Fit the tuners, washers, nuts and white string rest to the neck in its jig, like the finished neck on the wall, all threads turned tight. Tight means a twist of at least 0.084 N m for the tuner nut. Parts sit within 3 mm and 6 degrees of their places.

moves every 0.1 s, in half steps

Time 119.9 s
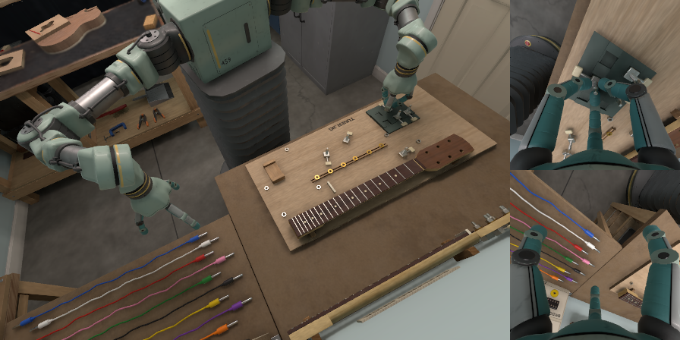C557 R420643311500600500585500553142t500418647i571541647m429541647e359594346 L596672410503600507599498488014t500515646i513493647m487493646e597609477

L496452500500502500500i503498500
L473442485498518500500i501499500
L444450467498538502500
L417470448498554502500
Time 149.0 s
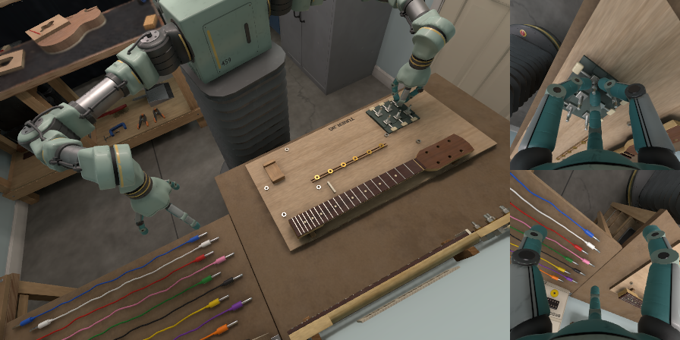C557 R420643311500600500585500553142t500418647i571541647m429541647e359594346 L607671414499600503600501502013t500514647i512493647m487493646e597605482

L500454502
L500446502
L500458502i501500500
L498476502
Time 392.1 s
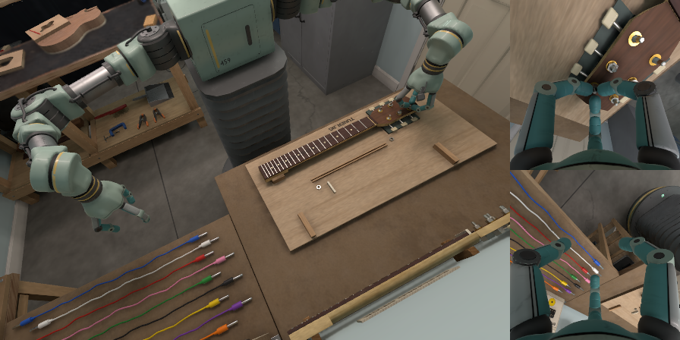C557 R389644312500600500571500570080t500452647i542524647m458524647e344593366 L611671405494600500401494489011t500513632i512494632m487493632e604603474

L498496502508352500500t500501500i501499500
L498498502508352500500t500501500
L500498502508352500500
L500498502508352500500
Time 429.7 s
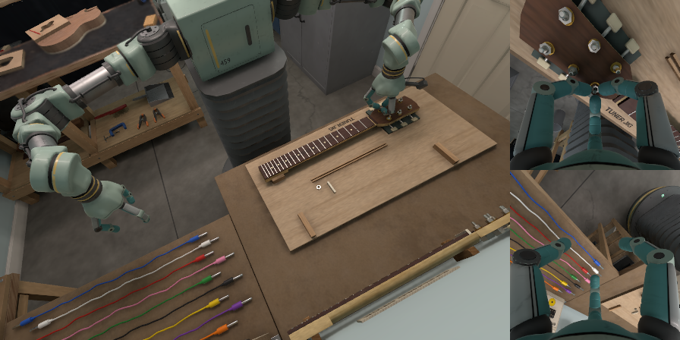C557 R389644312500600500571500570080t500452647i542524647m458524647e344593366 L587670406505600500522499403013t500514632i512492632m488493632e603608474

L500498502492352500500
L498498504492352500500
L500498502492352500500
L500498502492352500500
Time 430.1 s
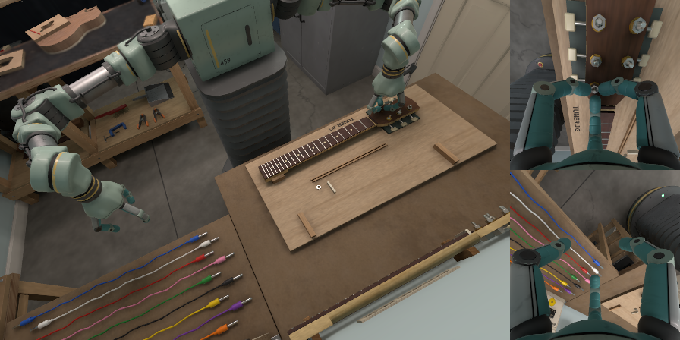C557 R389644312500600500571500570080t500452647i542524647m458524647e344593366 L587670406506600500589495455013t500514632i512492632m488493632e602611474

L500498502492352500500
L500498502492352500500
L498500502492352500500
L500502502490352499500e496518500
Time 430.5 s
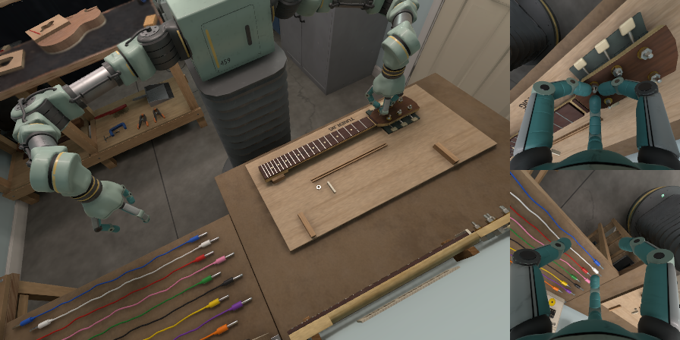C557 R389644312500600500571500570080t500452647i542524647m458524647e344593366 L587670406506600500592495539013t500514632i512492632m488493632e602615474

L500504502492360500500
L500506502494402500500
L498508502498448500500t500496500i497502500m503502500
Lt500495500m504502500
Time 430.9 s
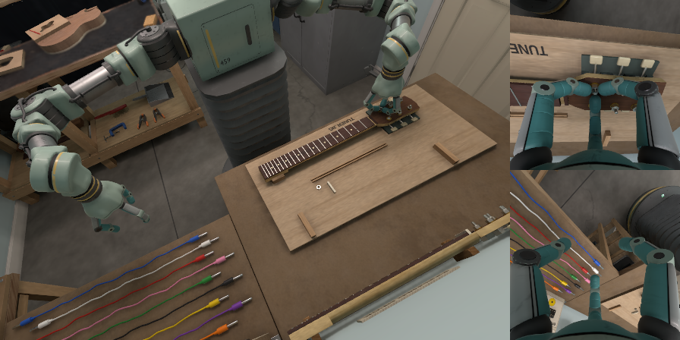C557 R389644312500600500571500570080t500452647i542524647m458524647e344593366 L587672406506600500550497587012t500514632i511492632m488494632e601617474

L500502502i497503500m504502500
Lt500501500i501501500m500499500
Lt500498498i497503497m503502497
Lt500497497i496503496m504502496
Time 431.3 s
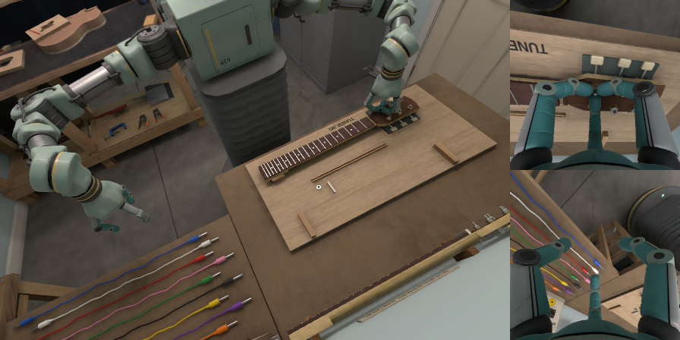C557 R389644312500600500571500570080t500452647i542524647m458524647e344593366 L587672406506600500548497587008t500512633i510494632m490494632e601617474

L500500502500508500500i496502498
L500500502502546500500i496502498m504502498
L500500502504590500500
L500500502506624500500t500496498i495503497m505503497
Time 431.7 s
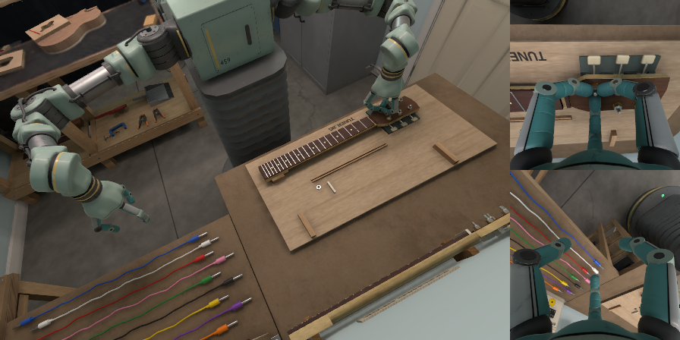C557 R389644312500600500571500570080t500452647i542524647m458524647e344593366 L587672406506600500566496575008t500512632i510494632m490494632e601616474

L500500502508638498500
L500500502508642498500t500495497i493504496m506504496
L500500502508642498500
L500500502510642501500t500494496i492504495m507505495
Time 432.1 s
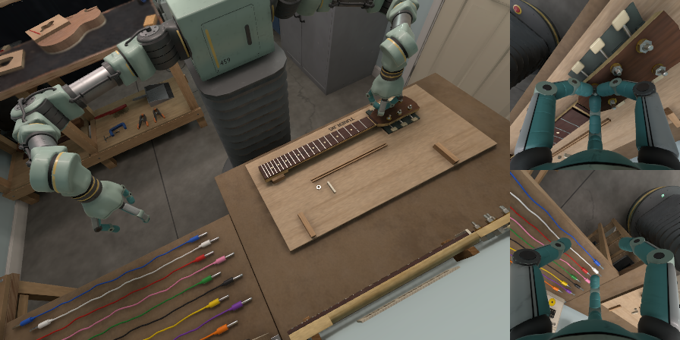C557 R389644312500600500571500570080t500452647i542524647m458524647e344593366 L587672406506600500600494504008t500512632i510494632m490495632e602613474

L502500502510642499500t500493496i491505494m508505495
L502500502510642499500
L502500502508640498500
L502500502510640501500
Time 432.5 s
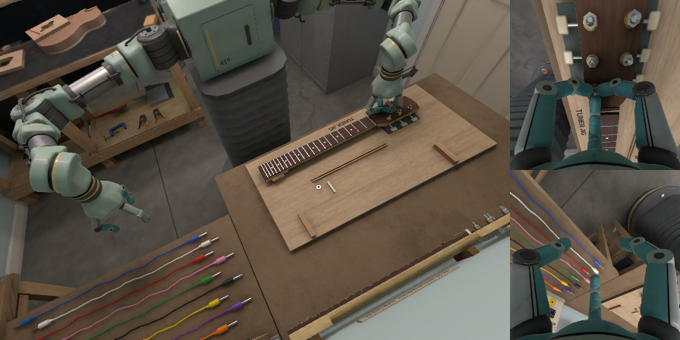C557 R389644312500600500571500570080t500452647i542524647m458524647e344593366 L587672406507600500570495429008t500512632i510493632m490494632e603610474

L502500502510640501500
L502502502510642499500
L502502502510642499500
L500502502510640499500
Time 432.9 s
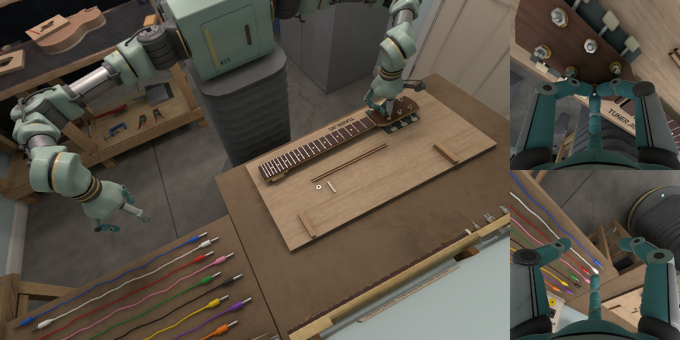C557 R389644312500600500571500570080t500452647i542524647m458524647e344593366 L587672406508600500495500400008t500511632i510493633m490494632e603607474

L502502502510640501500
L502502502510640501500
L502502502510640499500
L502502502510640499500
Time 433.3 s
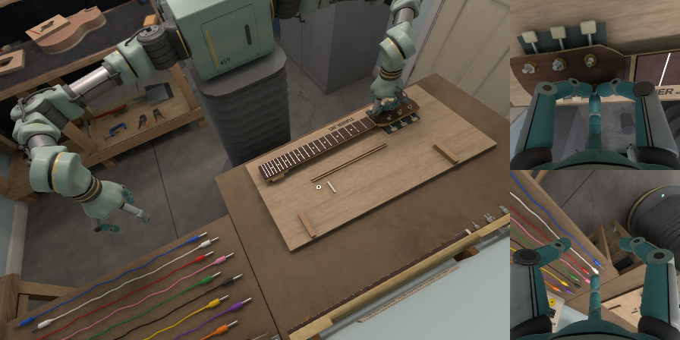C557 R389644312500600500571500570080t500452647i542524647m458524647e344593366 L587672406508600500424506436008t500511632i510493633m490494632e603605473

L502502502512640499500
L502502502512640499500
L502502502512640499500
L502502502512640501500
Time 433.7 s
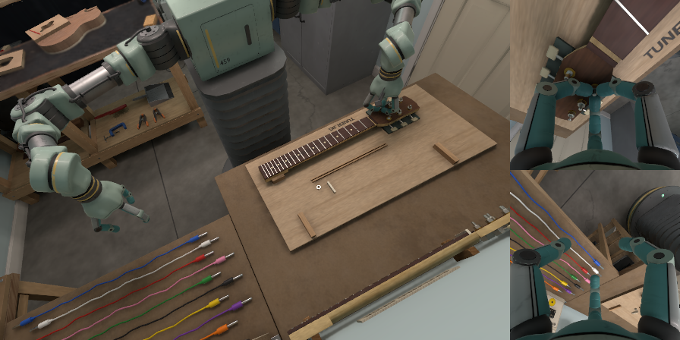C557 R389644312500600500571500570080t500452647i542524647m458524647e344593366 L587672406509600500401509513008t500511632i510493633m490494633e604603473

L502502502512640501500
L502502502512640501500
L500502502510634499500i491506493m508506493
L500502502508596498500
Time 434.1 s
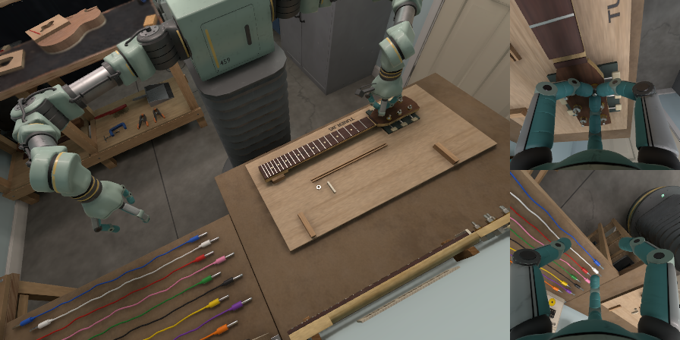C557 R389644312500600500571500570080t500452647i542524647m458524647e344593366 L587672406508600500442505581008t500511632i510493632m490494633e604601473

hold
L500502500502516500500
hold
hold
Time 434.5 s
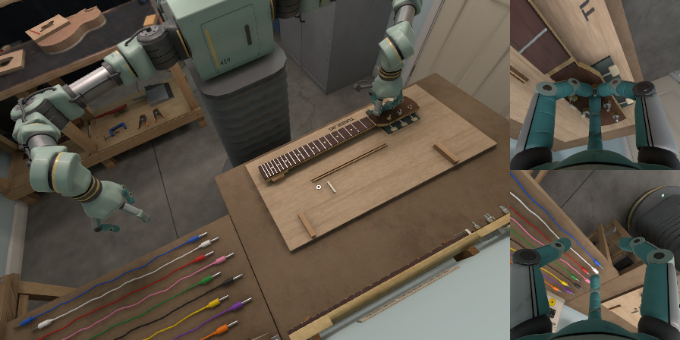C557 R389644312500600500571500570080t500452647i542524647m458524647e344593366 L587672406509600500461504592008t500512632i510493632m490494633e604601472

L500498502t500495497i493504495m507505495
L500494502500492500500t500498499i498501498m502502498
L500490502496452500500t500501500i501500500m499500500
L500486502492404500500t500502500i502499500m498499500
L500488502488368499500t500502500
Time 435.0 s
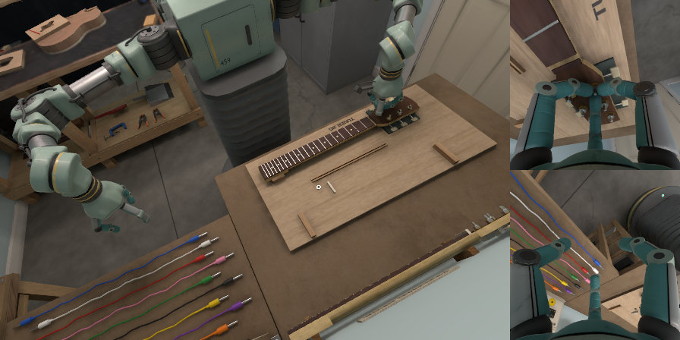C557 R389644312500600500571500570080t500452647i542524647m458524647e344593366 L587671406509600500442505581009t500513633i510493632m489495633e604601473

L500492502486356499500m498498500
L500496502486354499500t500501500e500504498
L500498502486352499500
L500498502486352501500
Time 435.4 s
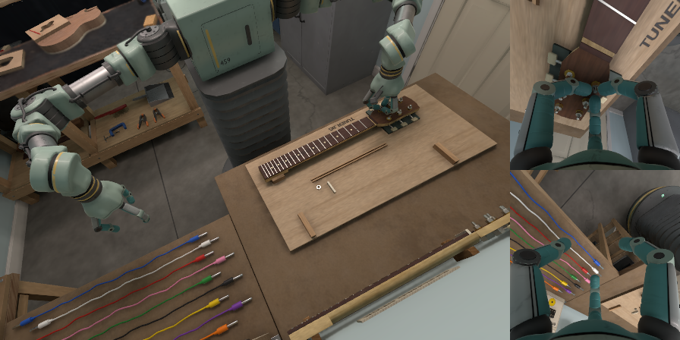C557 R389644312500600500571500570080t500452647i542524647m458524647e344593366 L587670406509600500401509509013t500514633i512493632m487493633e604602473

L500498502486352501500
L500498502486352499500i501500500
L500498502488352499500
L498498502488354499500
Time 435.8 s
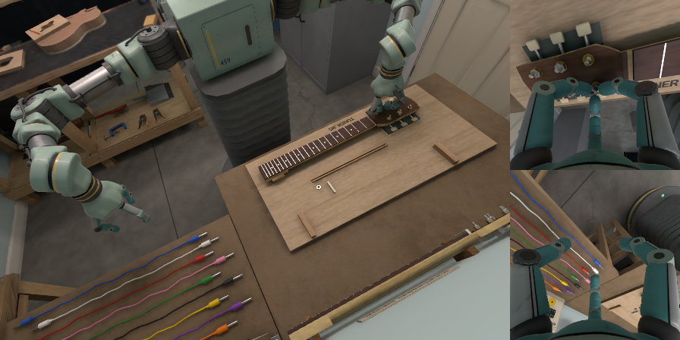C557 R389644312500600500571500570080t500452647i542524647m458524647e344593366 L587670406509600500430506429013t500514632i512493632m487493633e603604473

L500498502486354501500
L500498502486352499500
L500498502486352499500
L498498502488352499500
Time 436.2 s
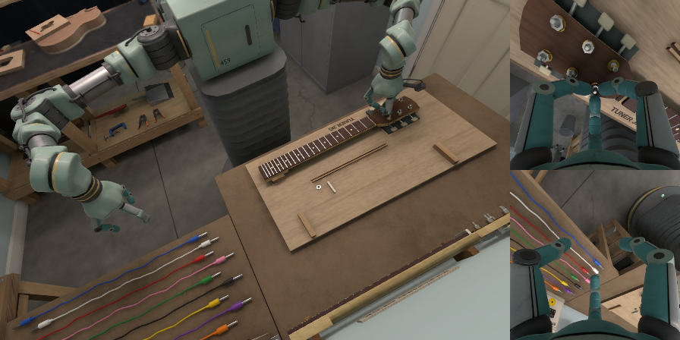C557 R389644312500600500571500570080t500452647i542524647m458524647e344593366 L587670406509600500509499400013t500514632i513493632m487493633e603607474

L500498502486352501500
L500498502486352501500
L500498502486352499500
L500498502488354499500
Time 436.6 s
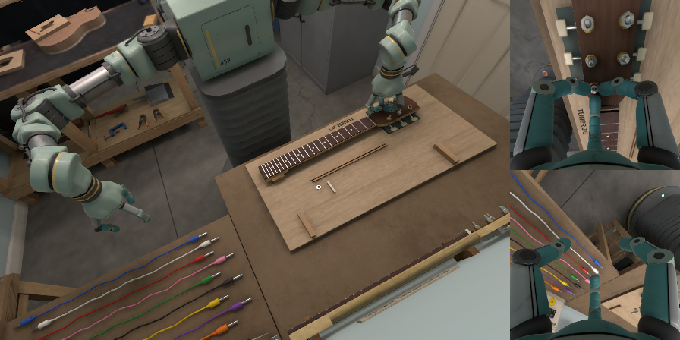C557 R389644312500600500571500570080t500452647i542524647m458524647e344593366 L588670406509600500582492443013t500514632i513493632m487493633e603610474

L498498502488354501500
L500498502488352501500
L500498502486352499500
L500502502488352499500
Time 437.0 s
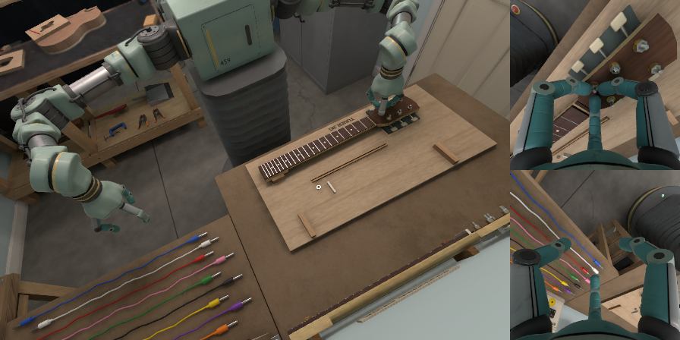C557 R389644312500600500571500570080t500452647i542524647m458524647e344593366 L587670406509600500596492526013t500514632i513493632m487493633e602614474

L500504502488360499500
L500508502492400500500
L500510502494448500500t500496500i497502500m504502500
L500508502498484500500t500495500i496502500
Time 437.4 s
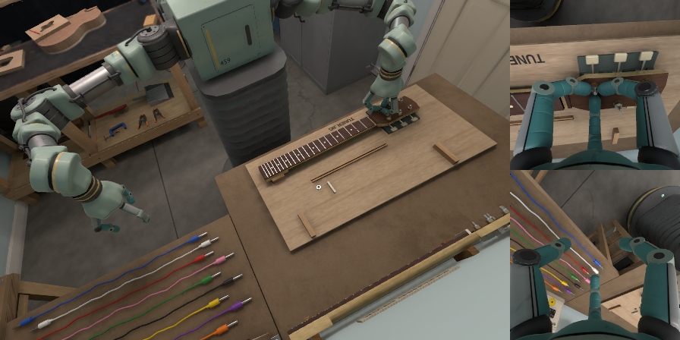C557 R389644312500600500571500570080t500452647i542524647m458524647e344593366 L587672406509600500561495579012t500514632i512493632m489493632e601618474

Li496502500m504503500
L500500502t500501500i500501500m500501500
Lt500498498i497502497m503503497
Lt500497497i495503496m504503496
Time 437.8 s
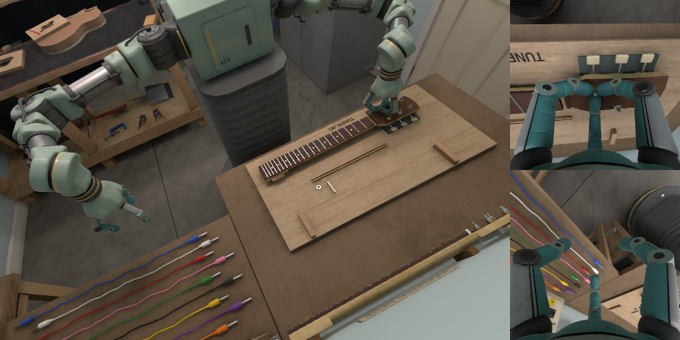C557 R389644312500600500571500570080t500452647i542524647m458524647e344593366 L587672406509600500560495580008t500512633i511494633m490494633e601618474

L500500502500508500500
L500500504504550500500
L500500504508596500500t500496498
L500500502512632499500m505503497
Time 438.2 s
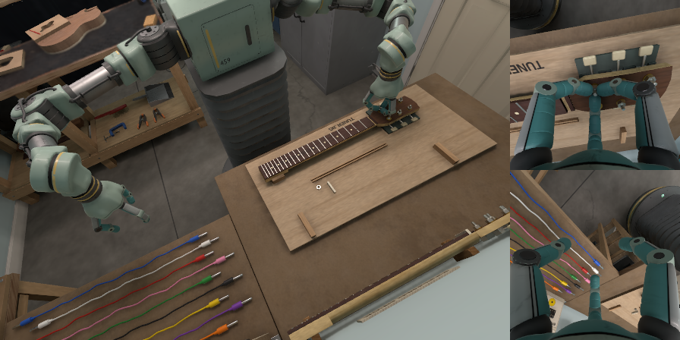C557 R389644312500600500571500570080t500452647i542524647m458524647e344593366 L587672406509600500577493564008t500512632i511494632m490494632e601617474

L500500502514644499500t500495497i494503496m506503496
L500500502514646499500t500495497i493504495m507504496
L500500502514648501500
L500500504514648501500t500494496i491505494m508505495
